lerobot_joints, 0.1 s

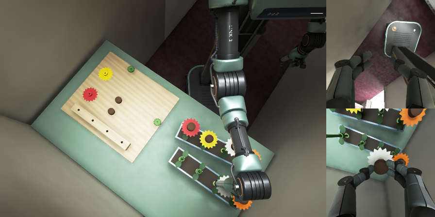R joints 48 -4 61 -2 -106 -75, 652 -195 297, 7 2 -100, 21 98 3, 25, tips 0 -22 145, 12 19 147, -12 21 147. L joints -59 3 114 0 -55 93, 55 254 12, 0 3 -100, 1 -100 -3, 39, tips 0 29 145, 12 -28 147, -12 -28 147. Torso joints 932. Base. Camera 592 -433 1168, -25 1 -97, 3 100 1
{"right_j1.pos": 48.2, "right_j2.pos": -4.4, "right_j3.pos": 61.5, "right_j4.pos": -2.1, "right_j5.pos": -105.7, "right_j6.pos": -75.0, "right_grip.pos": 20, "right_thumb_x.pos": 0.0, "right_thumb_y.pos": -22.1, "right_thumb_z.pos": 145.4, "right_index_x.pos": 11.5, "right_index_y.pos": 19.5, "right_index_z.pos": 146.7, "right_middle_x.pos": -11.5, "right_middle_y.pos": 20.7, "right_middle_z.pos": 146.7, "left_j1.pos": -58.7, "left_j2.pos": 2.5, "left_j3.pos": 113.7, "left_j4.pos": -0.3, "left_j5.pos": -54.9, "left_j6.pos": 93.0, "left_grip.pos": 31, "left_thumb_x.pos": 0.0, "left_thumb_y.pos": 28.8, "left_thumb_z.pos": 145.4, "left_index_x.pos": 11.5, "left_index_y.pos": -27.8, "left_index_z.pos": 146.7, "left_middle_x.pos": -11.5, "left_middle_y.pos": -27.8, "left_middle_z.pos": 146.7, "t1.pos": 931.6, "forward.pos": 0.0, "left.pos": 0.0, "turn_left.pos": 0.0}

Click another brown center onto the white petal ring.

{"right_j1.pos": 47.7, "right_j2.pos": -4.3, "right_j3.pos": 60.8, "right_j4.pos": -2.1, "right_j5.pos": -104.5, "right_j6.pos": -75.0, "right_grip.pos": 8, "right_thumb_x.pos": 0.0, "right_thumb_y.pos": -14.5, "right_thumb_z.pos": 143.2, "right_index_x.pos": 11.5, "right_index_y.pos": 13.5, "right_index_z.pos": 145.2, "right_middle_x.pos": -11.5, "right_middle_y.pos": 13.7, "right_middle_z.pos": 144.6, "left_j1.pos": -58.7, "left_j2.pos": 2.5, "left_j3.pos": 113.8, "left_j4.pos": -0.4, "left_j5.pos": -54.9, "left_j6.pos": 93.0, "left_grip.pos": 31, "left_thumb_x.pos": 0.0, "left_thumb_y.pos": 29.4, "left_thumb_z.pos": 146.1, "left_index_x.pos": 11.5, "left_index_y.pos": -28.0, "left_index_z.pos": 147.0, "left_middle_x.pos": -11.5, "left_middle_y.pos": -28.0, "left_middle_z.pos": 147.0, "t1.pos": 931.6, "forward.pos": 0.1, "left.pos": -0.1, "turn_left.pos": 0.0}
